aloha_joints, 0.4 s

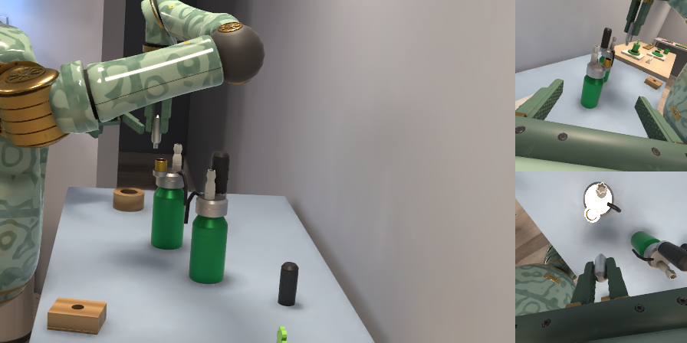R joints 116 25 -86 112 -108 115 4, 379 -60 1127, 0 1 -100, 73 -69 -1, 17. L joints 109 74 -124 113 -13 51 -124, 420 183 1063, 9 -98 -19, -100 -9 -1, 104. Torso joints 329. Base. Camera -405 -1426 1457, 58 77 -25, 81 -58 9
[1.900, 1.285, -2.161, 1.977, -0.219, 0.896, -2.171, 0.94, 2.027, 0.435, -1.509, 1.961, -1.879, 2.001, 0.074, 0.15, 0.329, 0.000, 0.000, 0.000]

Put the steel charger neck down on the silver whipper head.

[1.900, 1.284, -2.160, 1.977, -0.219, 0.895, -2.171, 0.94, 2.075, 0.263, -1.543, 1.682, -1.875, 2.023, -0.022, 0.11, 0.329, 0.000, 0.000, 0.000]
